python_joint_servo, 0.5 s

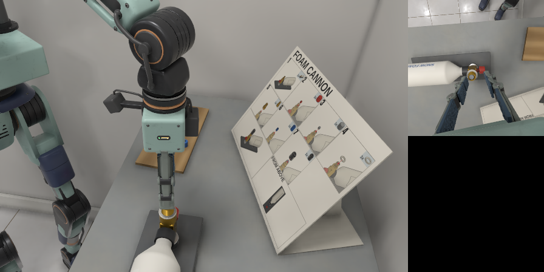R joints -4 48 10 76 -9 57 -29, 620 111 161, 0 0 -100, -71 70 0, 44. Torso joints 435. Camera 951 -174 620, -52 59 -61, 73 68 4
arm.servo_j([-0.076, 0.843, 0.182, 1.322, -0.161, 0.992, -0.508])
arm.gripper.move(0.044)
torso.move(0.435)

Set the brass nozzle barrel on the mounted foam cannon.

arm.servo_j([-0.164, 0.669, 0.286, 1.618, -0.228, 0.891, -0.650])
arm.gripper.move(0.047)
